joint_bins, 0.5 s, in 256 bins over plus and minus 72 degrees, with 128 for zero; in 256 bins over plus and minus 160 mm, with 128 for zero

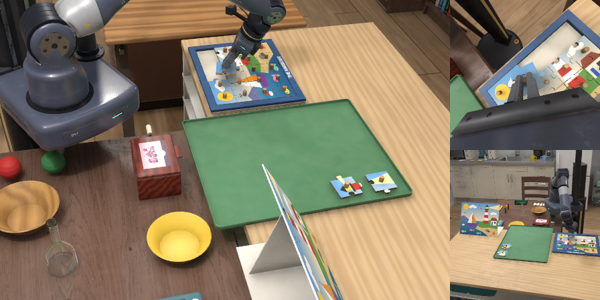R joints -74 67 57 18 81 30, 134 495 79, -41 -30 -86, -60 80 0, 11. Torso joints 584. Base. Camera 1191 -486 1011, -55 51 -66, 66 75 3

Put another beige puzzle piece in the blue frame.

118 132 126 121 130 116 0 128 128 128 128
